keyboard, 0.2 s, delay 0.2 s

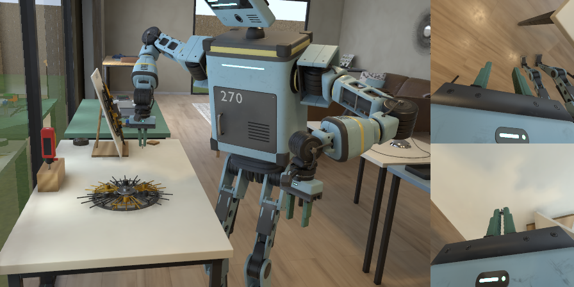R -296 494 1714, 0 100 0, -99 0 -14, 8. L 252 486 1017, 1 100 0, -60 1 80, 45. Base. Camera 598, 1 27 96, 100 -5 0

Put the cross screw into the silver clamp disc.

R> d1 r2 s55 q11 x8
